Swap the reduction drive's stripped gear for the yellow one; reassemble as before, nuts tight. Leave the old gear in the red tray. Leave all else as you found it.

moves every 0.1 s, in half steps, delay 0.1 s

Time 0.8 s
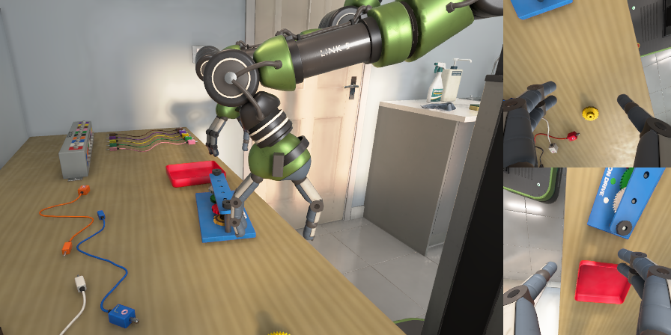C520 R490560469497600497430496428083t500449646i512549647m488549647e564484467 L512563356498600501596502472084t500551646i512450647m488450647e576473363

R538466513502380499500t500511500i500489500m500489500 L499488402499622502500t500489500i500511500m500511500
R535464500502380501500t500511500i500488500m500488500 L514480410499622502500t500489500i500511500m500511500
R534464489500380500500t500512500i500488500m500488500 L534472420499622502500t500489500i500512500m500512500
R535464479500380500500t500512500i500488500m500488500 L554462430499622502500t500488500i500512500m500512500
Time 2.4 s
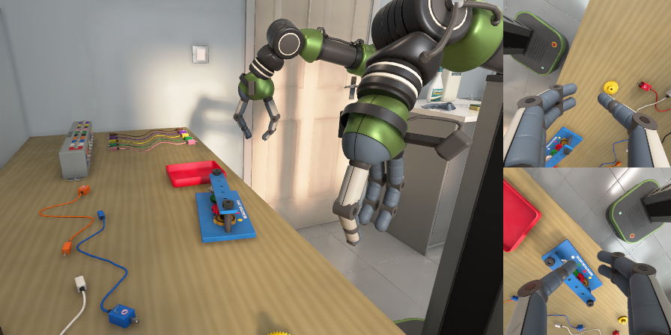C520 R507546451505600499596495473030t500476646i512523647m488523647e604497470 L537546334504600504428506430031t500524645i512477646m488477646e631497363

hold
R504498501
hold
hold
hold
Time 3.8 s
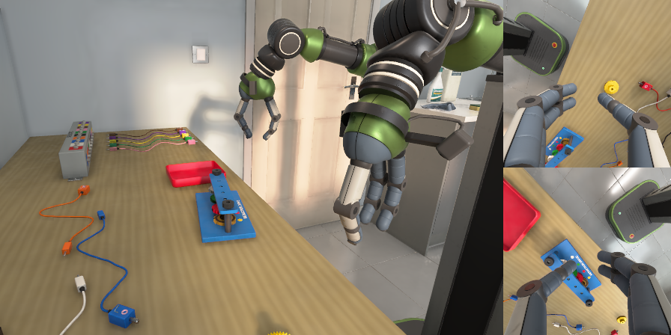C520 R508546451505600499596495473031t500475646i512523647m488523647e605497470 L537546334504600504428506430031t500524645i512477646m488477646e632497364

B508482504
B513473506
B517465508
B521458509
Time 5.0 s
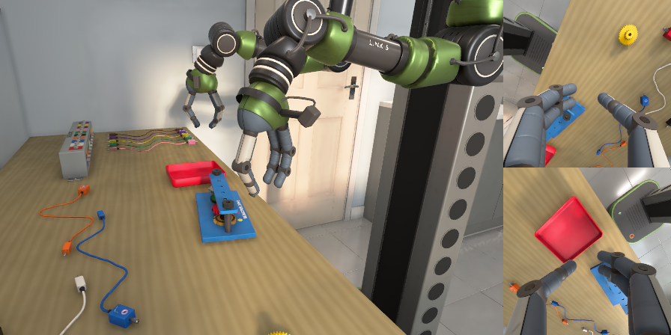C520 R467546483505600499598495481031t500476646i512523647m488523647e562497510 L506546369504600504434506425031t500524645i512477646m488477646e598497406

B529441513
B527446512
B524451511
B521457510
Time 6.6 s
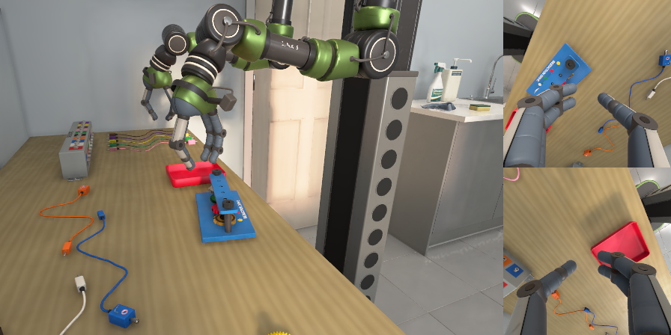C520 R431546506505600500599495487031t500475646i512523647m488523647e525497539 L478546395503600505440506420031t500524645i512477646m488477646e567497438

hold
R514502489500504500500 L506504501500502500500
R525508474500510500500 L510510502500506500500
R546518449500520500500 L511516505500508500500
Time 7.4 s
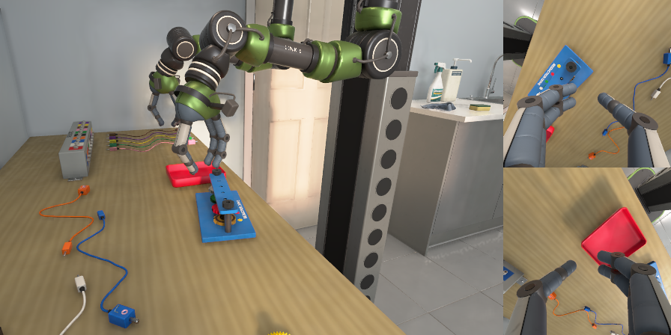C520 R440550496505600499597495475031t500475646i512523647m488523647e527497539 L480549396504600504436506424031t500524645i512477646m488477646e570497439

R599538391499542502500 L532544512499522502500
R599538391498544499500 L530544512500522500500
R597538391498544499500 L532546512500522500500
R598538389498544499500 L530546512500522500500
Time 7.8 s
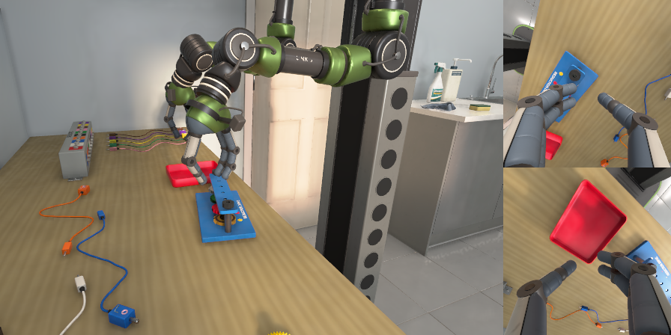C520 R457557477504600498587495451031t500475646i512523647m488523647e525497535 L485557398504600504427505432031t500524645i512477646m488477646e576497441

R597538391500542500500 L532544512499522502500
R595538394500542500500 L526536510499518502500
R589534403498538499500 L522528510500514500500
R575528420498532499500 L516522508500510500500
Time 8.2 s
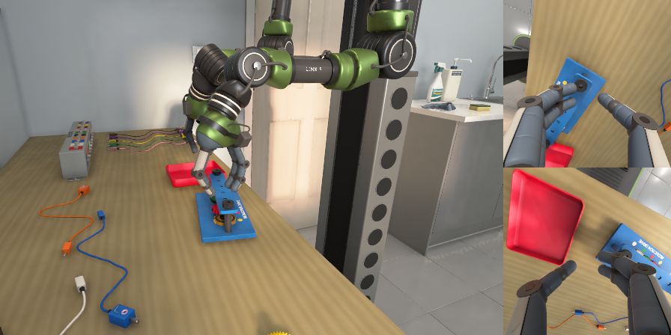C520 R472563459503600497573496432031t500475646i512523647m488523647e522495524 L490563399504600503420505441031t500524645i512477646m488477646e580497443

R556520440498524499500 L513518506500508500500
R534512465 L509512504
L507506503500504500500
hold
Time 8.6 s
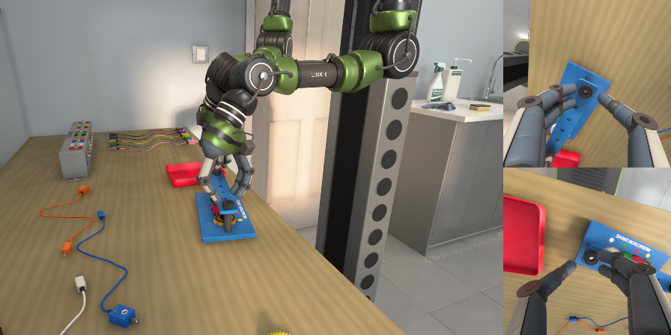C520 R481566450503600496564495424031t500475646i512523647m488523647e521493517 L491566400504600503417505444031t500524645i512477646m488477646e581497444

hold
hold
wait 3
R499500502500502500500
hold
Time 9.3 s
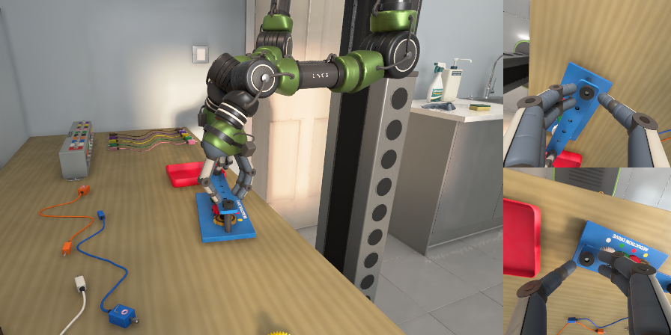C520 R481566449503600496564495423031t500475646i512523647m488523647e521493517 L492566400504600503417505445031t500524645i512477646m488477646e582497444

hold
R501498503
R501498503
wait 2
R501506503 L498506504500502500500
R500514504 L498514504
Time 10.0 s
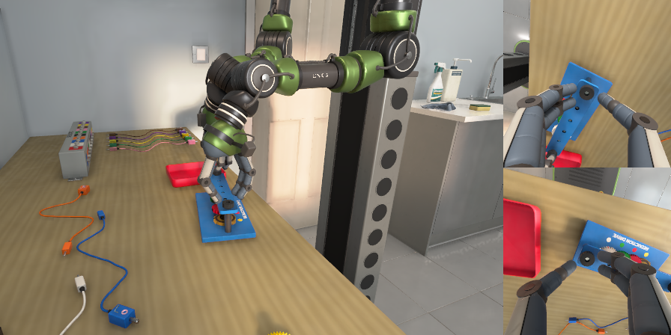C520 R481566449503600496563495423031t500475646i512523647m488523647e521493517 L492566400504600503417505445031t500524645i512477646m488477646e581497444

R500520504 L498520504499504502500
R501520503 L501520503
L501514503
L501508503500500500500
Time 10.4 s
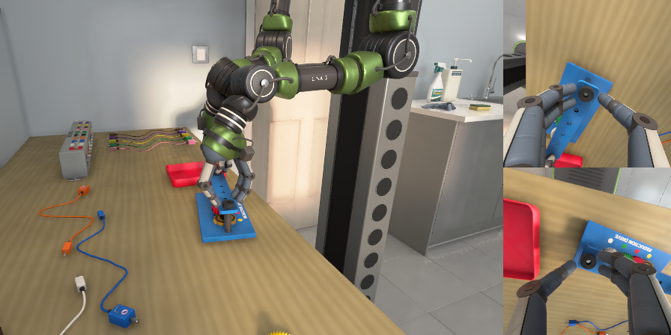C520 R481569450503600496563495423031t500475646i512523647m488523647e521493517 L491569400504600503416505446031t500524645i512477646m488477646e581497444

L501502503
hold
R501500503
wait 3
Rt500505500i500495500m500495500 Lt500496500i500504500m500504500
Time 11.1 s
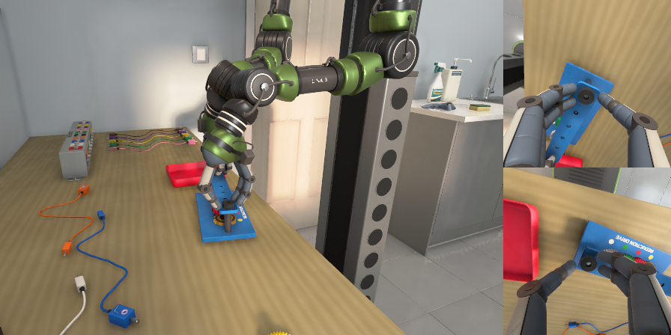C520 R481570450503600496563495423031t500475646i512523647m488523647e521493517 L491570400504600503416505446031t500524645i512477646m488477646e581497444

hold
Rt500505500i500495500m500495500 Lt500495500i500504500m500504500
Rt500505500i500495500m500495500 Lt500495500i500504500m500504500
Rt500505500i500495500m500495500 Lt500495500i500504500m500504500
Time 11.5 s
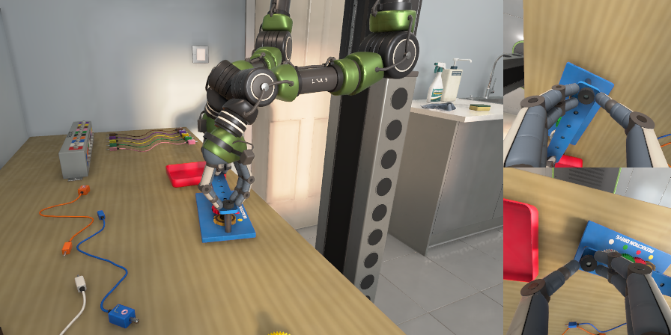C520 R481570450503600496563495423020t500481646i512518647m488518647e521493517 L491570400504600503416505446021t500519645i512481646m488481646e581497444

Rt500505500i500494500m500499500 Lt500498500i500504500m500504500
Rt500506498i500495498m500495498 Lt500501500i500504500m500504500
Rt500516492i500487494m500486494 Lt500495498i500503499m500503499
Rt500525487i500480491m500479491 Lt500483493i500511496m500511496
Rt500519490i500484493m500483493 Lt500473487i500518492m500518492
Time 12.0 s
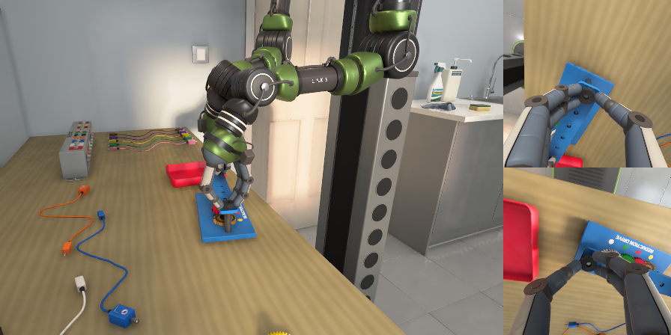C520 R481570450503600496563495423015t500484645i512516646m488517646e521493517 L491570400504600503416505446017t500518645i512484646m488484646e581497444

R500498500500478500500i500485494 L500498500500480500500t500471485i500521491m500521491
R499498502500442500500t500518492 L503498499500444500500
R497496501500408500500m500484494 L503498499500408500500t500474486i500521490
R496496500500386500500 L503498497500384500500
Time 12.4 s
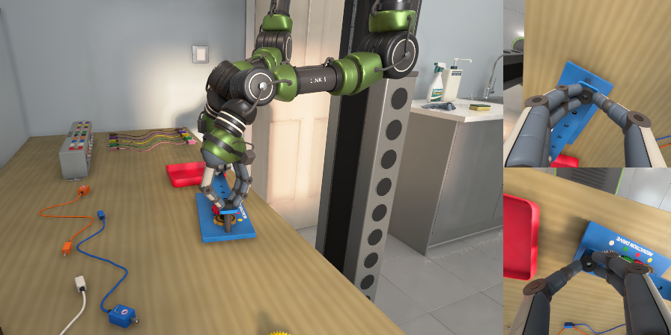C520 R480570450504600496575495434014t500485644i512516646m488516646e522494519 L491570400504600504425506434014t500515644i512485646m488485646e580497443

R496496500500374500500 L503498497498374499500
R496496498499370502500t500520491i500483493m500482493 L505496498498370499500
R499496497499368502500t500521490i500482492 L504496500498368499500
R503498499499368502500t500523488i500480491m500480491 L503496503497366501500
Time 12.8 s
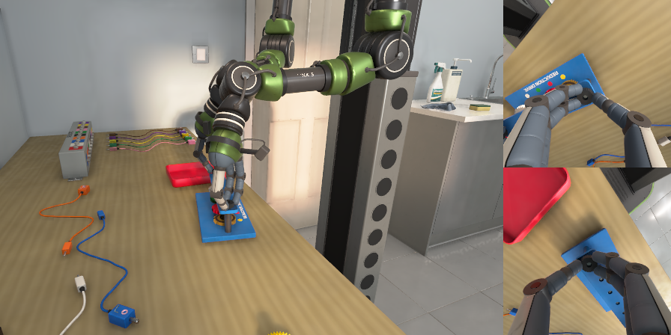C520 R480570449506600500600494494014t500485644i512516646m488516646e525496528 L492570400501600506481506402013t500515644i512485646m488484646e574497441

R503496499498386504500t500525487i500478490m500478490 L503496503497386501500
R503496499498424504500 L503496503498422499500
L501496503498460499500
Lm500521490
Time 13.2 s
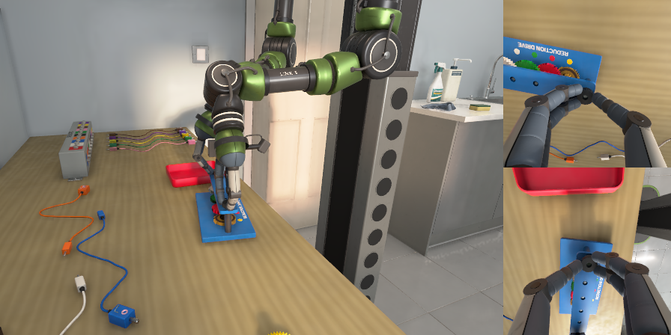C520 R480570449504600503587495548013t500485644i512515646m488516646e527497534 L492570400497600505537505407013t500515644i512485646m488484646e568497439

R502496501498496499500
hold
hold
hold
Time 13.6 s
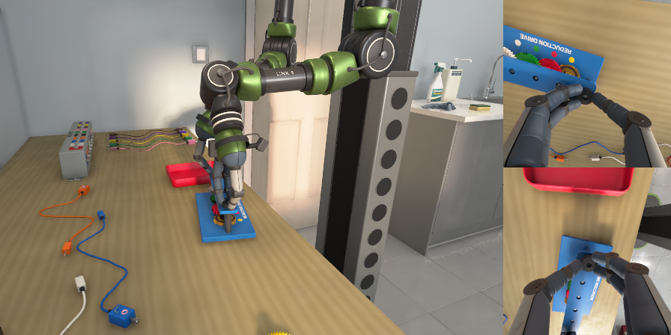C520 R480570449505600503586495551013t500485644i512515646m488516646e527497534 L492570400498600505541505409013t500515644i512485646m488485646e567497439

R504498502500464500500 L501496503500464500500
R504496502500434500500 L501496503500434500500
R502496501499434502500 L501496503500434500500
R502496501
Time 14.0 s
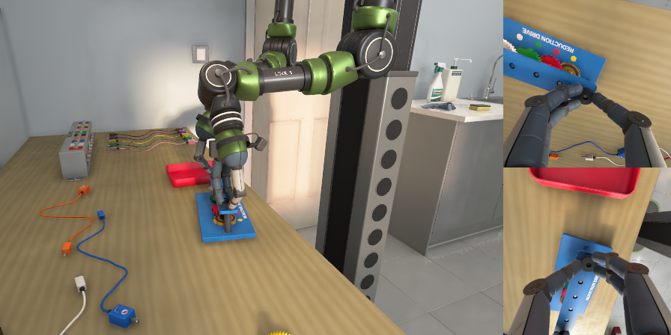C520 R480570449504600504574494567013t500485644i512515646m488516646e528497535 L492570400497600504557505418013t500515644i512485646m488485646e564497437

hold
L501496503500492500500
R501496503500498500500
hold
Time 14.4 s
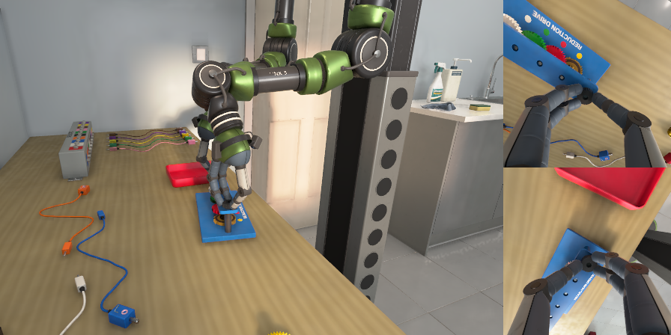C520 R480570449503600504565495576013t500485644i512515646m488516646e528497536 L492570400496600504567505426013t500515644i512485646m488485646e563496437

hold
Rt500519491i500484493m500483493 L499496502500502500500t500480491i500516493m500516493
R501496503500502500500t500507497i500494498m500494498 L499496502500510500500t500493497i500506498m500506498
R504498502500506500500t500499500i500501500m500501500 L499498502500542500500t500501500i500499500m500499500
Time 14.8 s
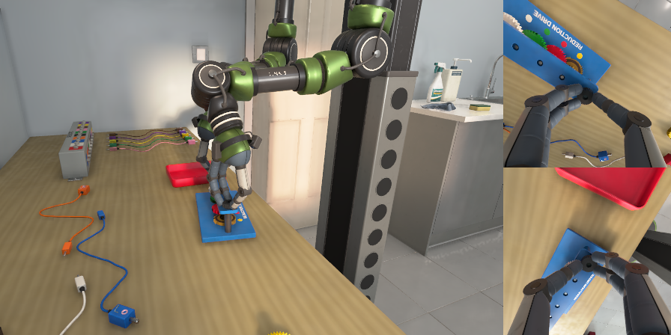C520 R480570449503600504565495576014t500485644i512515646m488516646e528497536 L492570400497600504567505426014t500516644i512485646m488485646e563496437

R505498503500510500500t500498500i500502500m500502500 L498498504499574502500t500502500i500498500m500498500
R514498509t500497500i500503500m500503500 L500498513499580502500t500502500i500497500m500497500
R525498514t500497500i500504500m500504500 L503496526498564499500t500503500i500496500m500496500
R533498511t500494500i500507500m500506500 L512496532498546499500t500505500i500494500m500494500
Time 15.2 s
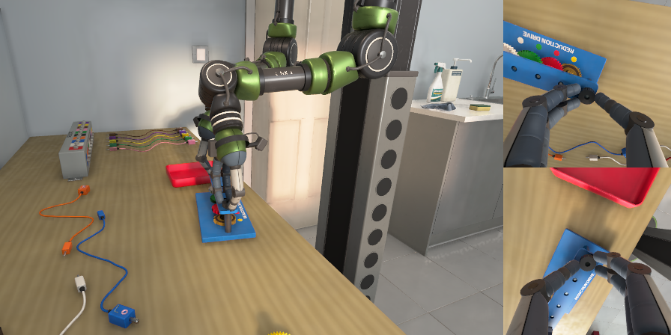C520 R481570449503600504568495573021t500480645i512518646m488519646e528497536 L492570401498600505539506408021t500520645i512482646m488482646e567497438

R538500509t500494500 L518498533500536500500t500505500m500494500
R538500509 L522500534500532500500
R537500515 L520500538500530500500
R532500526 L511498538500530500500
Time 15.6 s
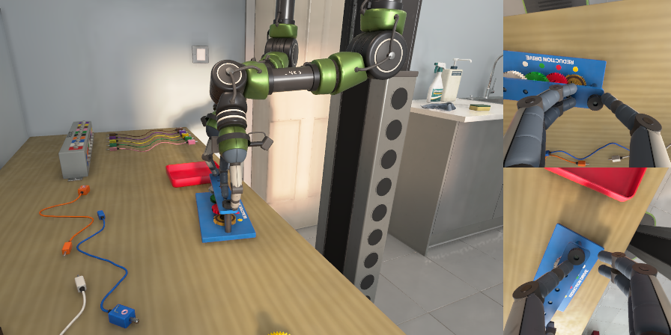C520 R486570450503600504568495573037t500470646i512524647m488524646e529497539 L494570405499600505520505402037t500530646i512477646m488476646e573497440

R526500534t500504500 L502498538500530500500t500495499i500499500
R511500543 L488498536502532501500t500494499
R498500547t500506499 L477498531501532503500t500493499
R481500542 L467498518501532503500t500494499
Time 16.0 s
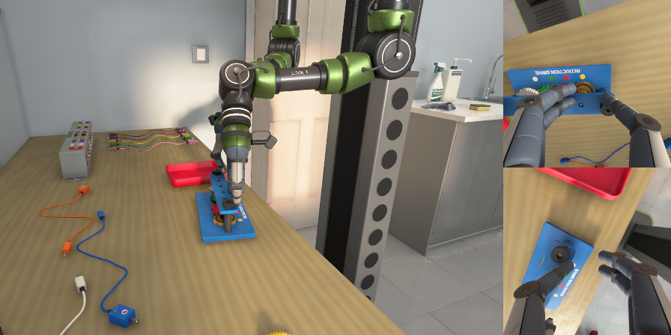C520 R491569455503600504568495573033t500474645i512525647m488524646e532497544 L495570411500600505502505400032t500525645i512476646m488476646e577497441

R466500531t500502500 L463498503499532502500t500498500
R461500513 L473500487500530500500
R462500496t500499501 L482500476500530500500t500502501
R468500483 L495500469500530500500
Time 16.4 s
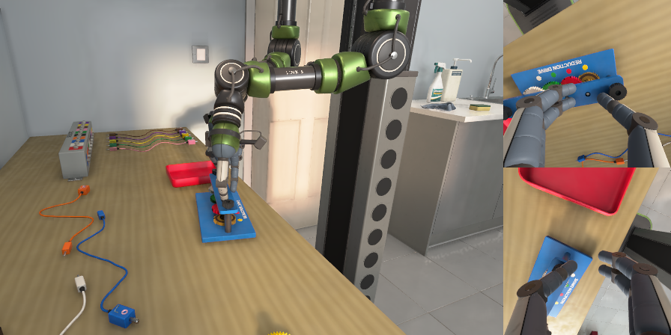C520 R485570459504600504568495573029t500478645i512525647m488524646e532497545 L489570410501600505485505401030t500523645i512476646m488476646e575497441

R477500474t500496501 L503500466500530500500t500503501
R486498467t500494501 L513500466500530500500t500504501
R498498462t500493501 L521500468500530500500t500505501
R511498461t500493501 L530502472500530500500t500505501
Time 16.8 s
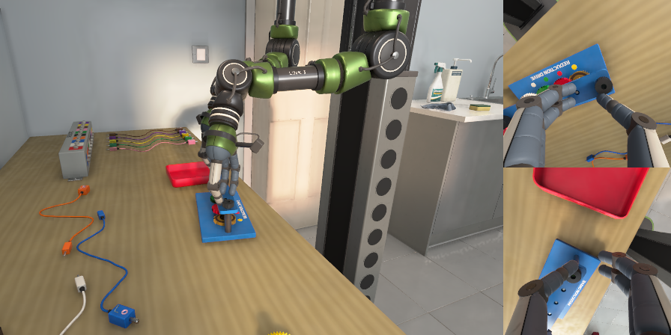C520 R481570455503600504569495572031t500476645i512525647m488524646e530497541 L489569406501600505468505405032t500525645i512476646m488476646e576497441

R523498464498500499500t500495501 L540502476500530500500
R533498476500502500500 L544500485500530500500t500501500
R537500486500504500500t500501500 L545500494500530500500t500499500
R538500498500512500500t500503499 L540498505498530499500t500498500
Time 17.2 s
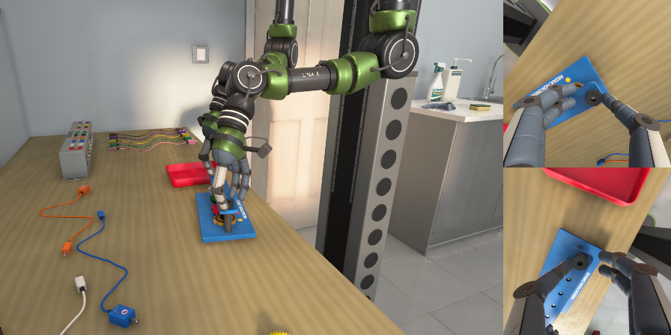C520 R485570450503600504569495572037t500470646i512525647m488524646e529497538 L495570402502600505453505412037t500529646i512476646m488476646e582497443

R534500507500520500500t500504499 L534498516500530500500t500497499
R530498516500528500500t500504499 L527496523500530500500t500496499
R527498523500530500500t500505499 L521496530500530500500t500495499
R519498531500532500500t500506499 L511496534499532502500
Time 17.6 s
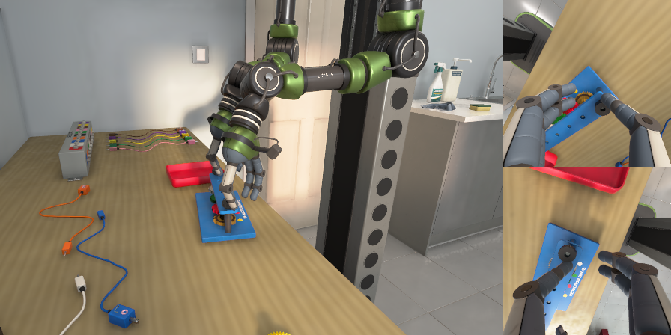C520 R489570450504600503576495565037t500470646i512525647m488524646e530497539 L500570404503600504441505419036t500529646i512476646m488476646e587496445

R509498537500532500500t500506499 L500496538499532502500t500495499
R493498534500532500500 L485498533499530502500
R480498528500532500500 L474498523500528500500t500499500
R472500513500532500500t500499500 L467502509t500501500
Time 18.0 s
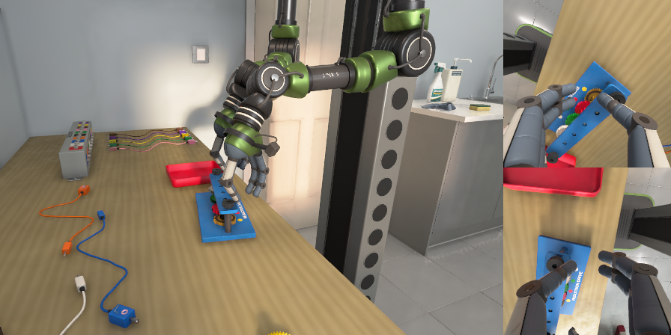C520 R490569456505600503587495549031t500476645i512525647m488524646e531497543 L499569409504600503427505431030t500523645i512476646m488476646e590496446

R469500501500532500500 L464502497
R470502488500532500500t500498501 L470502484t500503501
R474502479500532500500t500497501 L474500475
R478500472500532500500t500495501 L485500466t500507502
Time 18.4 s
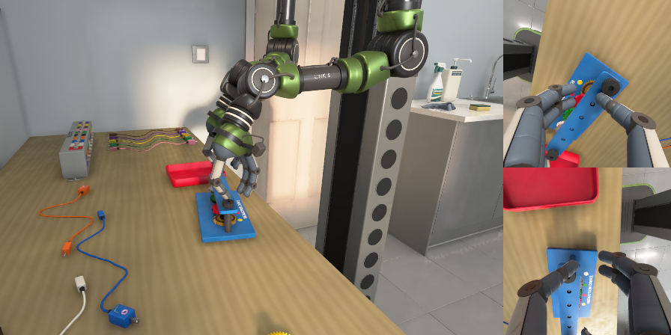C520 R486570456505600502593494535028t500479644i512525647m488524646e530497541 L494570409504600503424505435027t500520644i512476646m488476646e586496445

R484500464500532500500t500494501 L493500462500500500500t500509502
R492498459499530502500t500494501 L510502460t500509502
R505498456499530502500t500496501 L523504464t500505501
R515498458499530502500 L532502473
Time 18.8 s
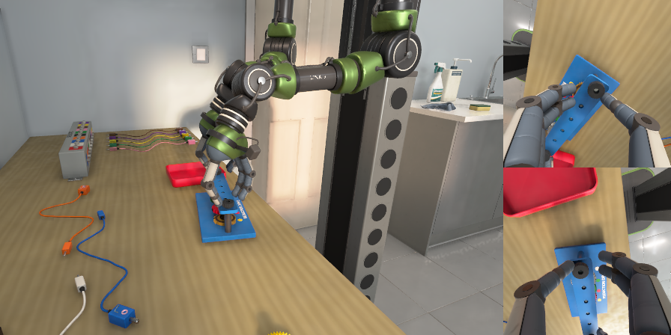C520 R483570451505600501598495519035t500472646i512525647m488524646e528497534 L492570404504600503424505435037t500529646i512476646m488476646e583497444

R522498466500530500500t500501500 L535498486t500499500
R526498477500532500500t500503500 L535496501t500498499
R529496485500532500500t500504500 L533496513t500497499
R532496493500532500500t500505499 L528496524t500496499
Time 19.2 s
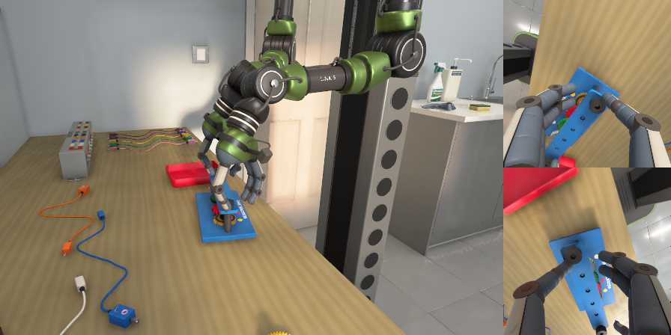C520 R486570445505600500600495502038t500469647i512525647m488524646e526496527 L498570401504600503424505435038t500531646i512476646m488476646e586496446

R535496501500532500500t500507499 L524496533t500494499
R533496513501532498500 L514494542t500492499
R527496523500532500500t500504499 L500496548t500491498
R513498533500530500500 L480496544t500494499
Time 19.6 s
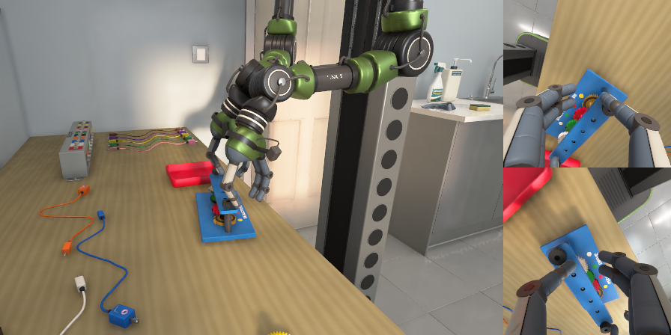C520 R491569445505600499599495485032t500475646i512525647m488524646e526495525 L502570404504600504425505434033t500526646i512476646m488476646e590496447

R498498532500530500500t500499500 L466498531
R486502526501530498500 L461500513t500501500
R476504518501532498500 L462504496t500503501
R471504511500532500500 L468504483
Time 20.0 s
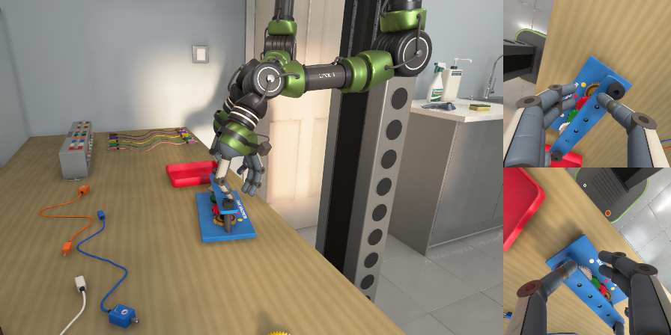C520 R491569450505600498595495469030t500478645i512525647m488524646e527496527 L497569409504600503424505435029t500522644i512476646m488476646e589496446

R467504505500532500500t500495501 L474502475t500505501
R465502495500532500500t500493501 L486502467t500508502
R462500487500536500500t500492502 L494502460498502499500t500511503
R462498487500556500500t500493501 L496502456498516499500t500512503
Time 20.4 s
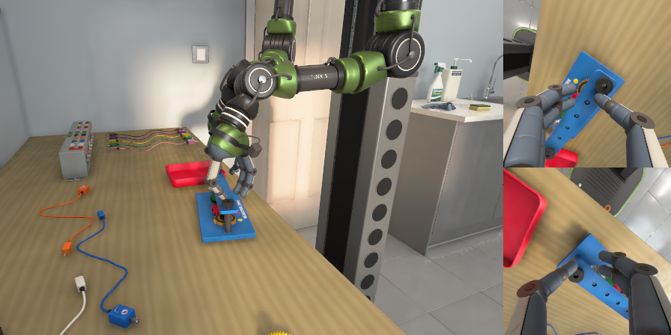C520 R486570451505600497588494453032t500475645i512525647m488524646e525495524 L492569407503600503424505435028t500521644i512476646m488476646e584497444

R466496493500574500500 L495502458501528498500t500508501
R478496501502566501500t500501500 L494498471500526500500t500503500
Rt500503500 Lt500498499
Lt500495499
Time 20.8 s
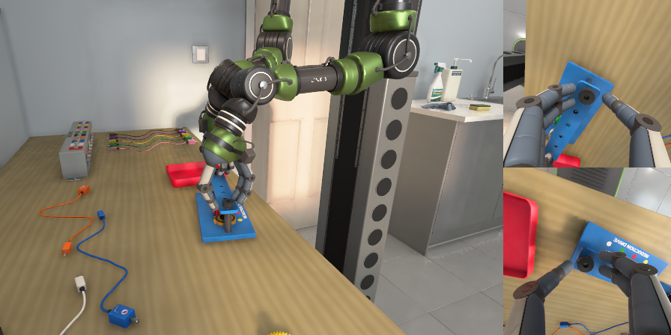C520 R481569449503600496566495425035t500472646i512525647m488524646e521493517 L491570400505600503416505445038t500531646i512476646m488476646e581497444

R499498506500506500500t500502500
hold
hold
Lt500499500
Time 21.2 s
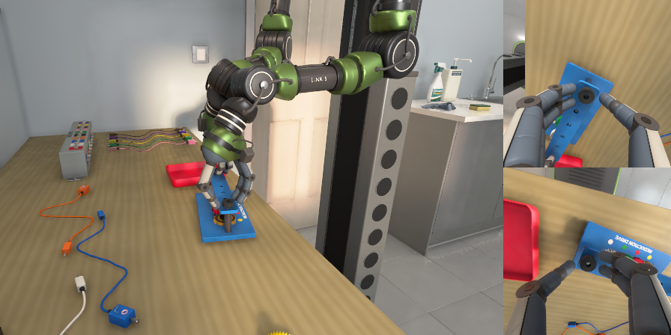C520 R481569450503600496564495423033t500474646i512525647m488524646e521493516 L491569401504600503416505446034t500526645i512476646m488476646e581497444

hold
hold
R502500501
hold
hold
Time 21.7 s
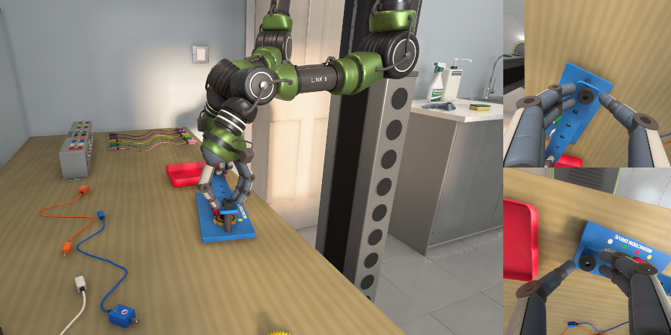C520 R481569449503600496564495423033t500474646i512525647m488524646e521493516 L491570400504600503416505446033t500526645i512476646m488476646e581497444

hold
R500498500500472500500 L502498501500492500500
R500500500500444500500 L502498501500482500500
R499500502500420500500 L502498501500474500500
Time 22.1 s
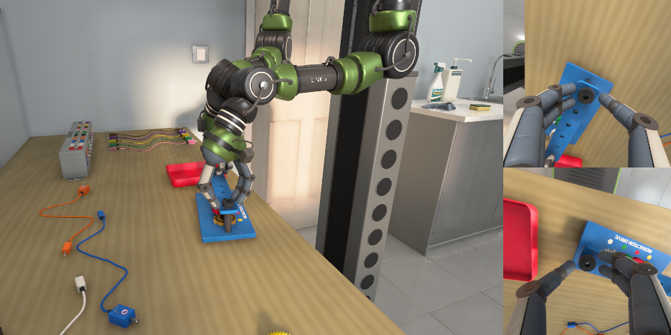C520 R481569449504600496568495427033t500474646i512525647m488524646e521493517 L491570400504600503417505444033t500526645i512476646m488476646e581497444

R501500503499416502500 L501498503500470500500
R511498494499436502500
R520500485499462502500 L501500503
R520498476 L502500501499494502500
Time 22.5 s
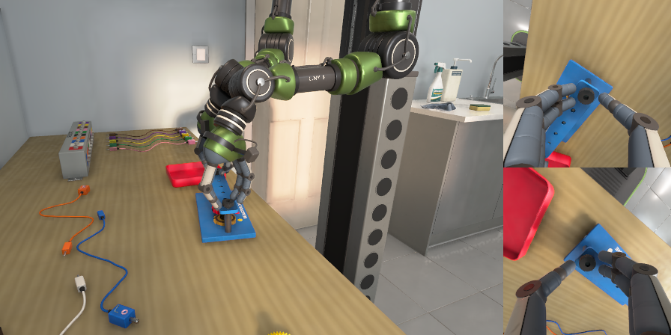C520 R481570449505600498591495460033t500474646i512525647m488524646e524495522 L491569400504600504425505434033t500526645i512476646m488476646e580497443

R517500473 L504500502
R520500472t500502499 L513500506
R525498474t500504499 L524500509500500500500
R533496482t500506498 L534500507
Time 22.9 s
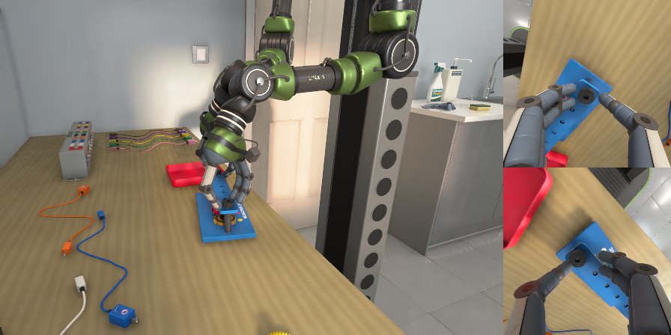C520 R483570445504600498593495464037t500470646i512525647m488524646e524494520 L491570400503600503427505432033t500526645i512476646m488476646e581497443

R538496493t500507498 L538500504
R543496507t500508498 L540498505
R541498521 L539498511
R528498535 L540496523t500496499
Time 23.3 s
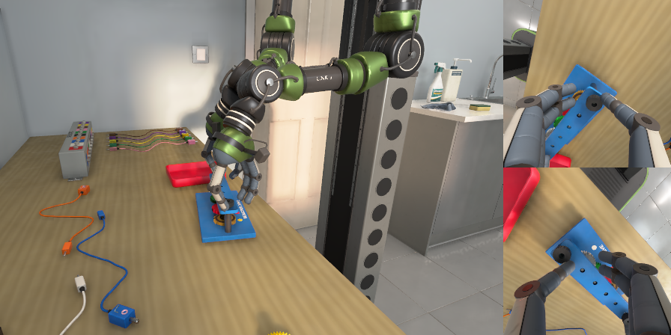C520 R488569442504600498593495464032t500475645i512525647m488524646e525494519 L496570401503600503426505432036t500529646i512476646m488476646e585496445

R514498542t500500501 L535494534t500495499
R495500540t500498501 L523494546t500494499
R484502534t500497501 L505496551
R473504525t500496501 L483498545t500499500
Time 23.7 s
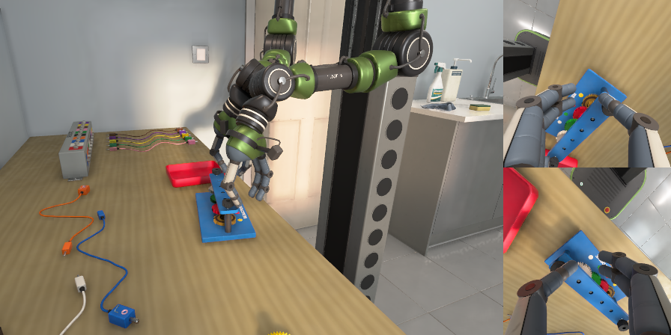C520 R492569447504600498593495464029t500478645i512525647m488524646e526495524 L502569405503600504427505432032t500525645i512476646m488476646e591495448

R468504516t500494501 L466500535t500501500
R463502503t500491502 L456502515t500502500
R462502491t500488503 L453504496
R464502477t500486503 L459504479
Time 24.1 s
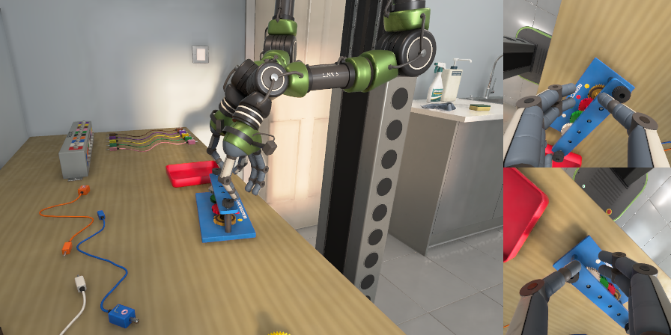C520 R488569451505600499593495463025t500482643i512525647m488524646e526496526 L499569411503600503426505432032t500524645i512476646m488476646e590496445

R474502466t500490502 L468504470
R489500462 L482502463
R502498463 L496500461t500503501
R514496469t500504500 L511500466
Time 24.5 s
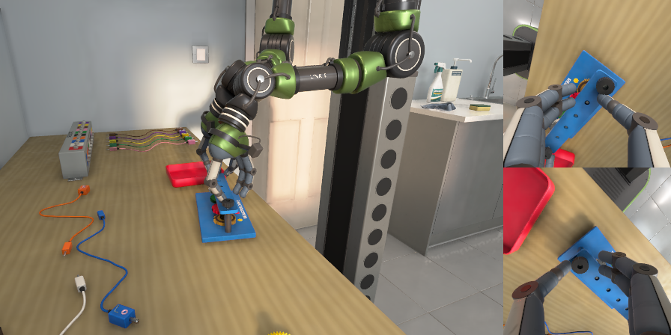C520 R483570447505600498593495463039t500468646i512525647m488524646e524494521 L492570406503600504426505433031t500524645i512476646m488476646e583497444

R525496474t500506499 L524500472t500502501
R535494481t500506499 L532500479
R543494489t500507499 L536500488t500498500
R548494505t500507499 L538498498t500496499
